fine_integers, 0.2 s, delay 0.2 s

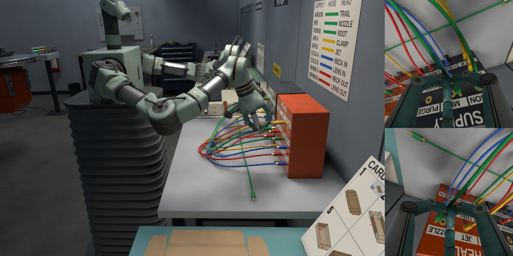R 623 -321 178, 39 3 -92, 11 99 8, 3, tips 0 -15 133, 2 4 132, -8 7 131. L 626 65 180, 38 -2 -93, -14 99 -8, 3, tips 0 14 133, 2 -3 132, -7 -7 132. Camera 464 -1284 553, -8 93 -35, 100 7 -5
62272,-32115,17826,1714,27381,793,333,0,-1463,13263,208,351,13181,-770,681,13118,62623,6465,17957,-2208,27497,-758,325,0,1448,13316,243,-324,13157,-744,-719,13174

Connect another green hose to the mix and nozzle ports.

64356,-29956,15919,219,27798,1254,0,0,-67,12346,-1230,-743,11814,492,-305,11904,64670,3643,15628,-1070,27886,-1364,0,0,-89,12224,-1354,777,11598,754,433,11716
